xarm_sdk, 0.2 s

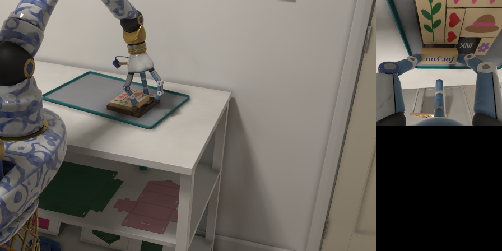R 519 -208 852, -5 -24 -97, 76 -64 12, 74, tips 0 -47 146, 40 24 147, -36 21 146. Base. Camera -1056 -677 1562, 88 18 -44, 23 -97 7
arm.set_servo_cartesian([518.8, -208.4, 851.9, 173.2, 12.3, 48.3])
arm.set_gripper_position(443)
arm.move_thumb(0.0, -46.9, 146.5)
arm.move_index(40.2, 23.9, 146.8)
arm.move_middle(-35.6, 20.9, 145.8)
base.move(0.0, 0.0, 0.0)

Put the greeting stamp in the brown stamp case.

arm.set_servo_cartesian([518.9, -206.9, 846.6, 173.2, 12.3, 48.3])
arm.set_gripper_position(353)
arm.move_thumb(0.0, -42.9, 146.1)
arm.move_index(36.6, 19.2, 146.5)
arm.move_middle(-35.2, 20.8, 145.8)
base.move(0.1, 0.0, 0.0)
